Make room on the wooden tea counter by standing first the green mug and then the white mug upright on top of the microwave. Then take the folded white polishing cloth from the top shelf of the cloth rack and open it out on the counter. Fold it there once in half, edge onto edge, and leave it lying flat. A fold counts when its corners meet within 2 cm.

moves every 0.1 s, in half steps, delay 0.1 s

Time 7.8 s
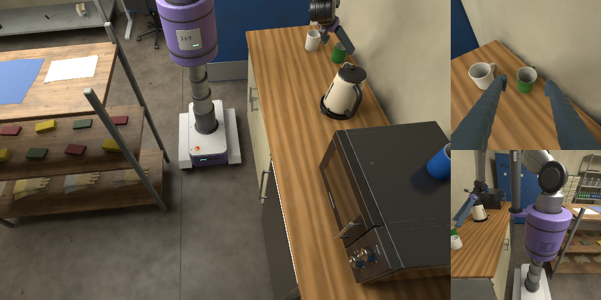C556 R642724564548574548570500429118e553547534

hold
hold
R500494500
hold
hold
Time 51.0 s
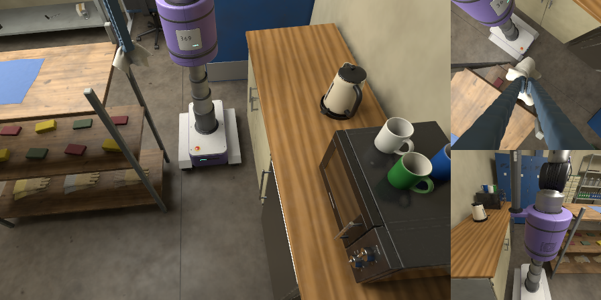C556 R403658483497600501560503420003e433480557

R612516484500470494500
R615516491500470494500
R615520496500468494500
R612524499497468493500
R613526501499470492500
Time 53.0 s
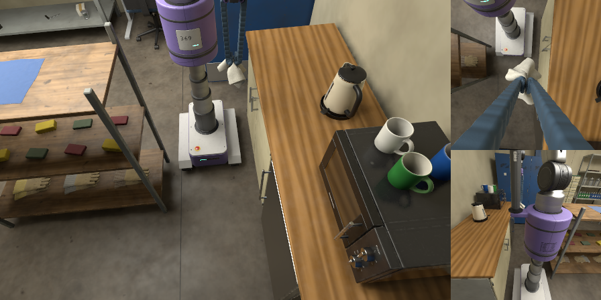C556 R503686491499600500600501500003e474489540

hold
hold
hold
hold
hold
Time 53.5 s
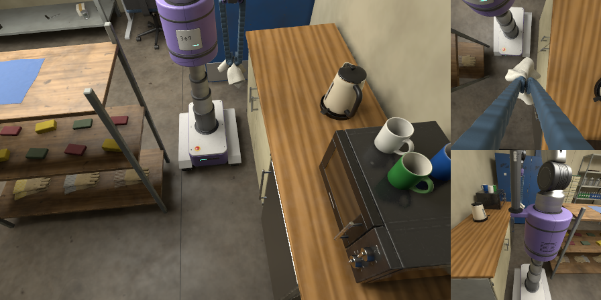C556 R503686491500600500600500500003e474488540

hold
hold
hold
hold
hold
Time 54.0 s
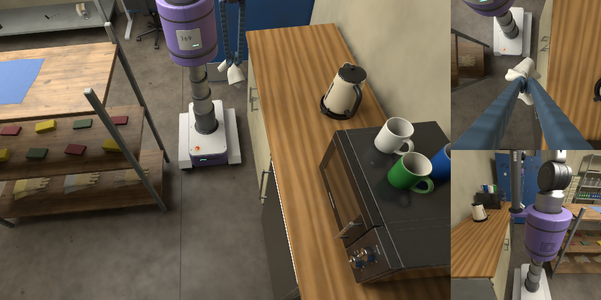C556 R503686491500600500600500500003e474488540

hold
hold
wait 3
R510502502
R524506505
R546514507501498502500
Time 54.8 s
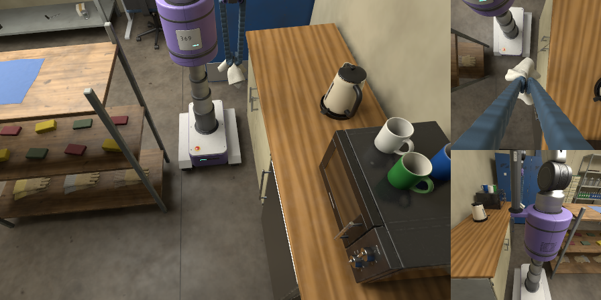C556 R504687491500600500600500500003e475489539

R567522509
R587532512500498500500
R600536512499498498500
R606538515500496496500
R608538516
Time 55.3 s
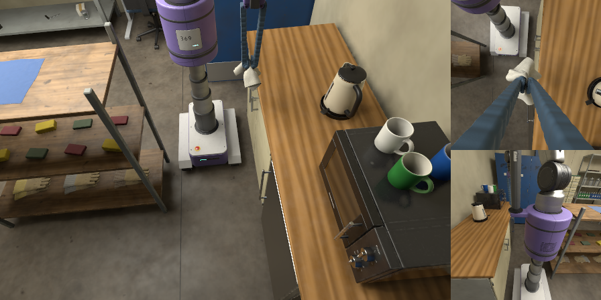C556 R527695494498600500600502502003e494497535

R608538514500498496500
R610538515500498496500
R610538515500498496500
R608538514500496496500
R608538514
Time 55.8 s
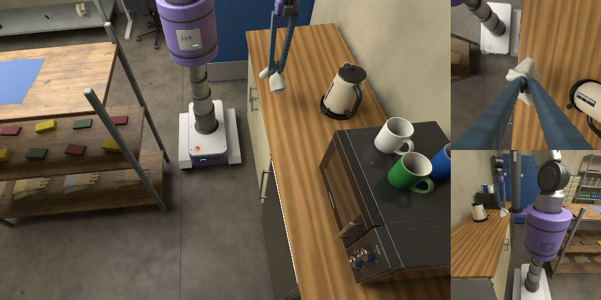C556 R556706498498600500600502505003e517510533

R608538516500498494500
R608540514500498494500
R601542514
R580552510500498496500
R551562507
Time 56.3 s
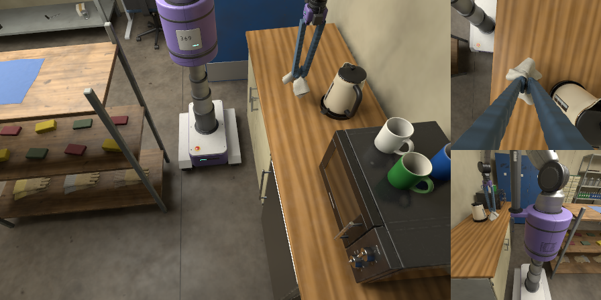C556 R585718501498600500600502507003e536526534

R509568505
R476566499
R455558497
R448550495
R443542498
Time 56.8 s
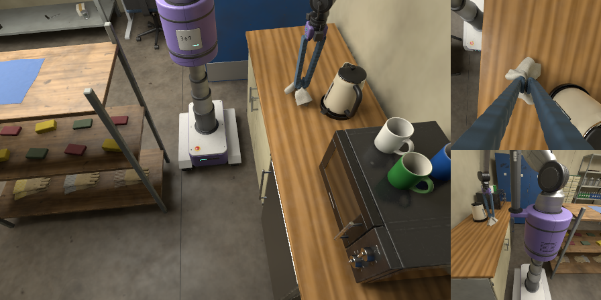C556 R583736501500600500600500507003e541535527

R438534497
R438530496
R436530496
R436526498
R438522497
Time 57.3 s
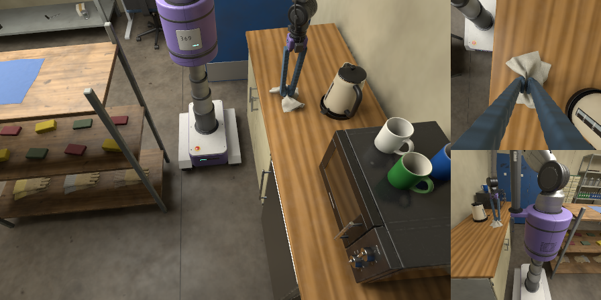C556 R566747500501600500600499507003e537538519

R440518497
R443514498
R454508499
R470504500
R487500499
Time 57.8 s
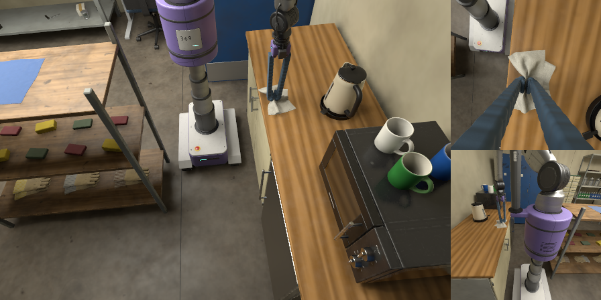C556 R551751499501600500600499507003e534540513

R496498502
hold
hold
R501500502500498500512
R503502501500498500518
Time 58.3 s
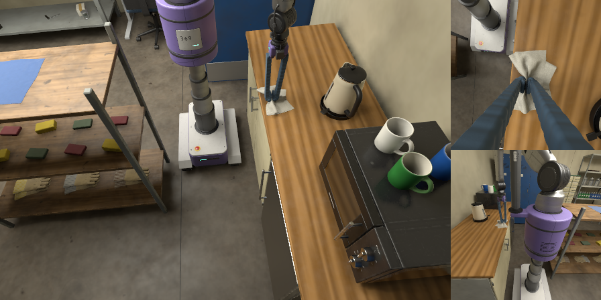C556 R550751499500600500600500508004e534540513

R503492501
R505478502500500500513
R512462502
R516454502500504500516
R519462503500520500500
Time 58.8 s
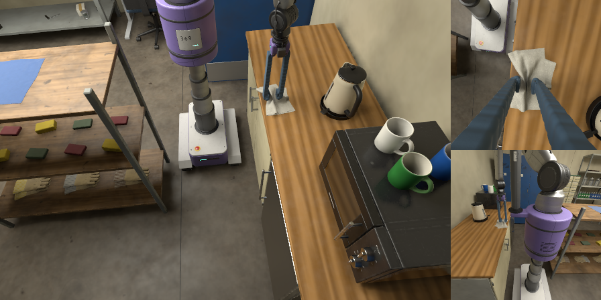C556 R552746499500600500600500508039e532535516

R519478503500538500520
R520488502500550500500
R524490501500558500523
R525490503500562500500
R526490505498562501524
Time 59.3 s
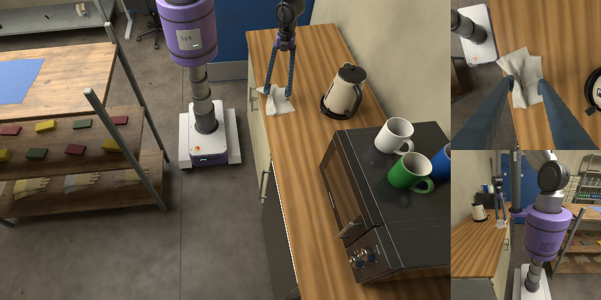C556 R558742499500600500594500466088e533533520

R528492504498562501500
R528492504500562500524
R528492504500562500500
R527492502500562500524
R526494505500562500500
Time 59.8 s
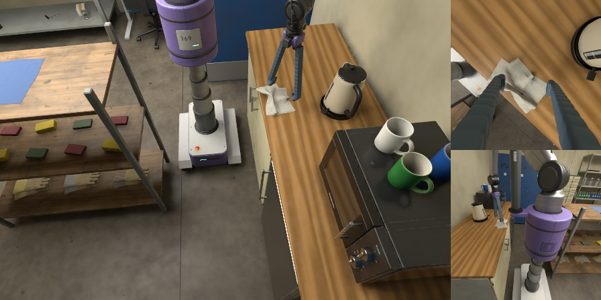C556 R566740500499600500559500419133e536533523

R525494503499560498521
R523494503499552498500
R520494502500544500500
R514494503500530500500
R507496501500518500500
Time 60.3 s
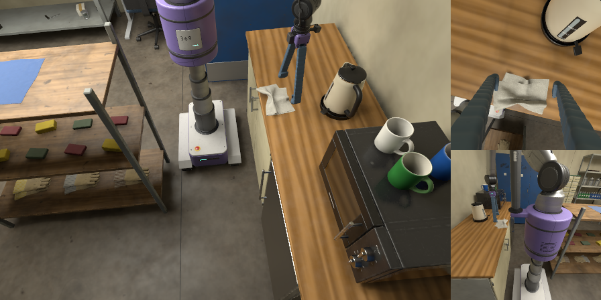C556 R572739500500600500513500401165e538534525

hold
hold
hold
hold
hold
hold
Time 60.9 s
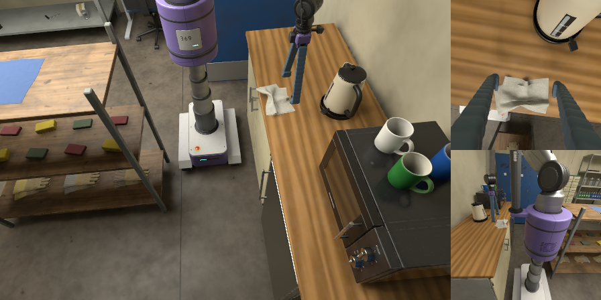C556 R572739500500600500508500400165e538534525

R499496503
hold
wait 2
R501504497499498498487
R507512495499494498460
R513526490500486496460
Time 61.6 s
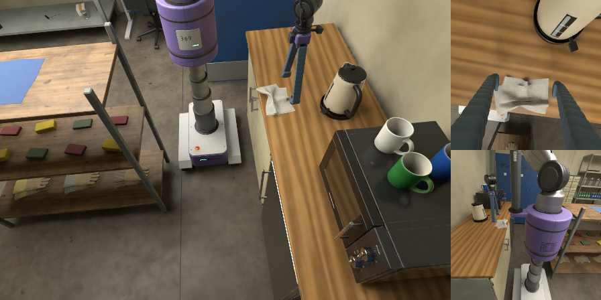C556 R573740500500600500510500401146e538535524

R519538488501480493460
R516540487501482493465
R511536491500486496500
R507530495
R503522501499498498500
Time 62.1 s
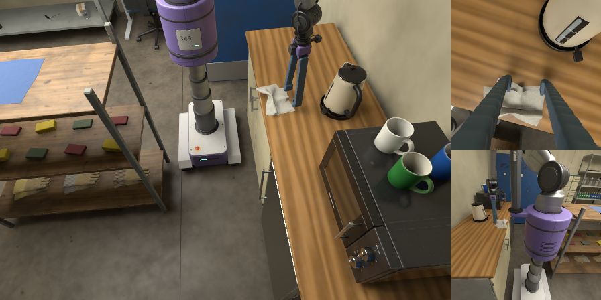C556 R577751497504600501524501403089e542544518

R500510500
hold
hold
hold
hold
R501502502
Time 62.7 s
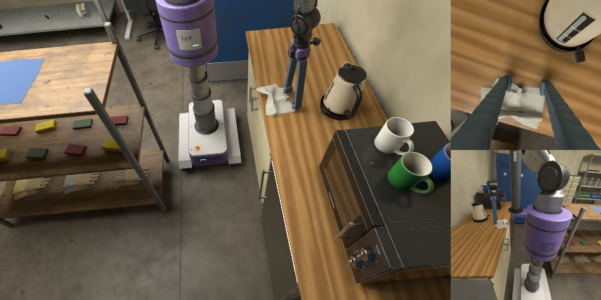C556 R577752497505600501524500403089e542545518

R501504502
R499504503
R499504503
R499504503
R500504500
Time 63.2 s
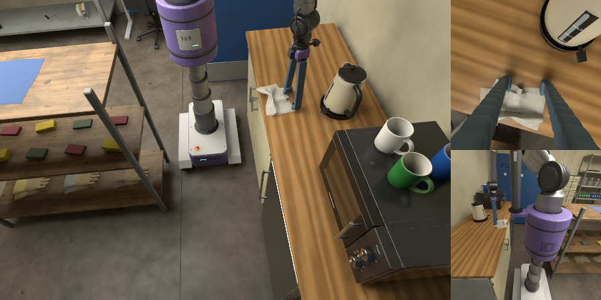C556 R577754497505600501524500403089e543547517

R501498502
hold
hold
hold
hold
hold
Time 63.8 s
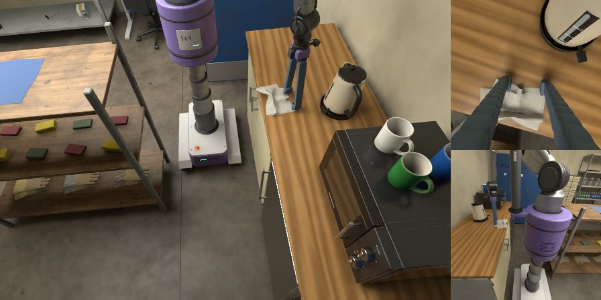C556 R577754497505600501524500403089e543547518

R498502501
R498504501
R500504500
hold
hold
R498504496
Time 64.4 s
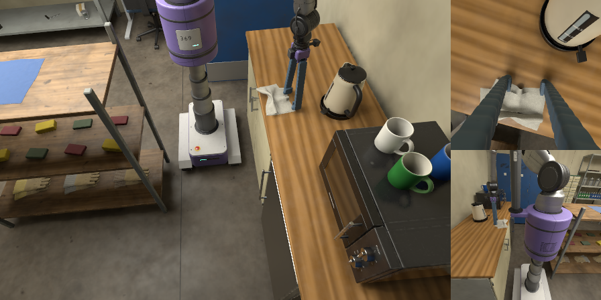C556 R577754497505600501524500403089e543547518

R500504489
R503506475
R504506462
R503506455
R504506453
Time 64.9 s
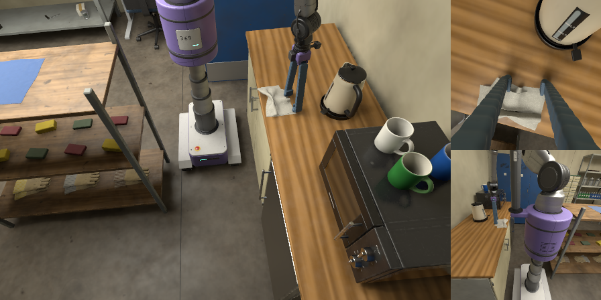C556 R577754491504600501524500403089e541548514

R504506453
R504506453
R503506460
R502506469
R501506482
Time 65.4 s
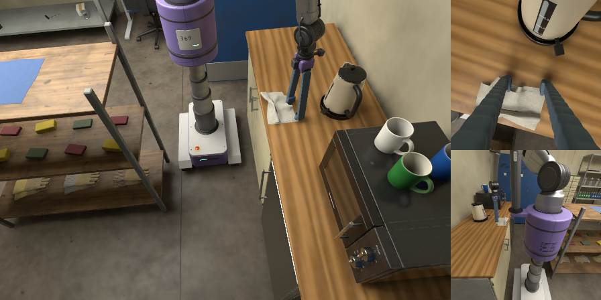C556 R578754479504600501524500403089e538551508

hold
hold
hold
R498506501502498499500
R497506503502494499500
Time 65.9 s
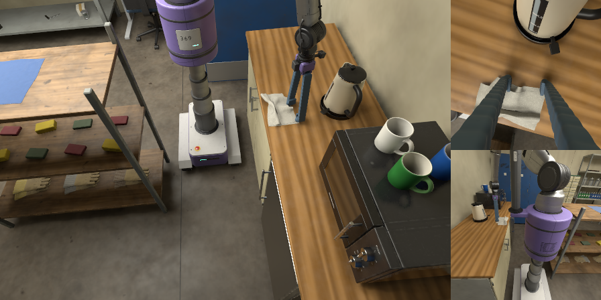C556 R578754477505600501525500403089e538551507

R496506506502488499500
R494506511502482499500
R490506517502474499500
R488506522502468499500
R488504522502464499500
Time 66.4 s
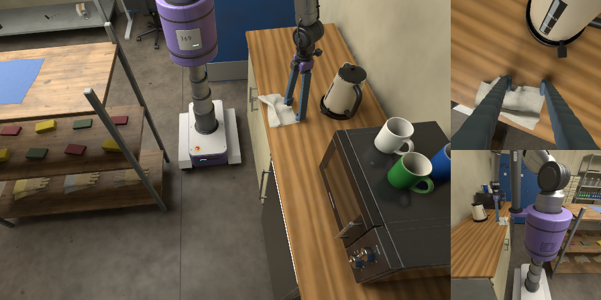C556 R576754480505600501543499410089e538550508

R488506522503462501500
R487506521501462502500
R485506521500464500500
R486506523503464501500
R485506521503462501500
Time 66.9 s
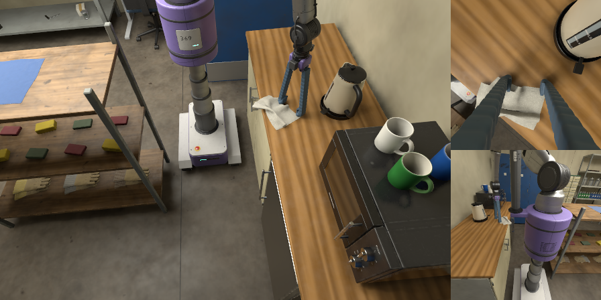C556 R573754485504600503570499429090e538549509

R485506521502462499500
R483506522503464501500
R481506521503464501500
R481506523503462501500
R477504527503462501500
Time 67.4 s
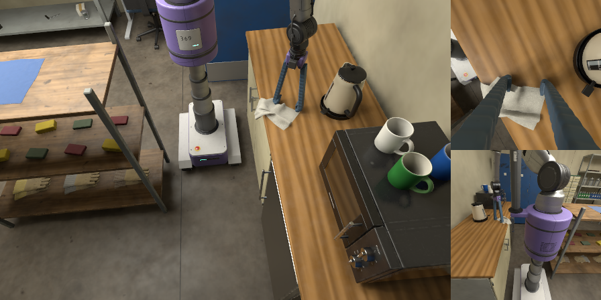C556 R569754489503600504590499457090e538548510

R471504529503462501500
R465504532503464501500
R464504532503464501500
R463504531501464502500
R462504529501462502500
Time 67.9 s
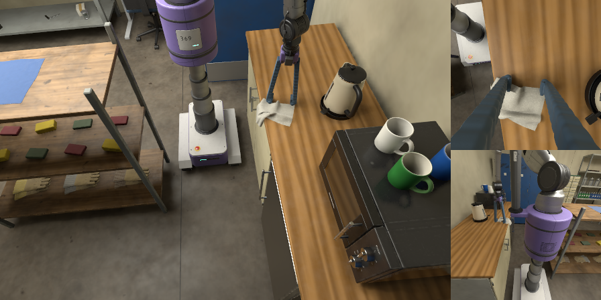C556 R561754497501600504599499490089e537545512

R463504526503466501500
R468504522503470501500
R476504516503476501500
R484504513501486502500
R489504509501492502500
